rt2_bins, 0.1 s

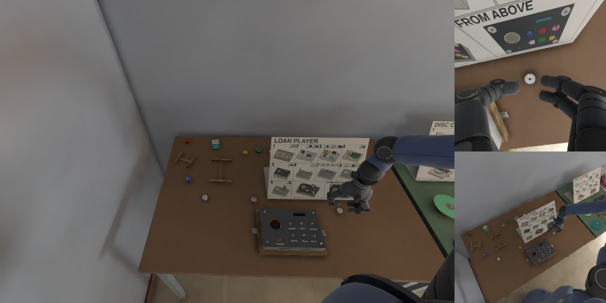R 476 -627 47, 0 0 -100, -49 -87 0, 33, tips 0 -29 158, 15 27 160, -15 27 160. Base. Camera 131 -29 925, 66 -15 -74, -23 -97 -1

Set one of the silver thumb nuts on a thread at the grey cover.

0 128 128 125 128 128 128 199 128 128 128 128 128 128 128 128 128 128 128 128
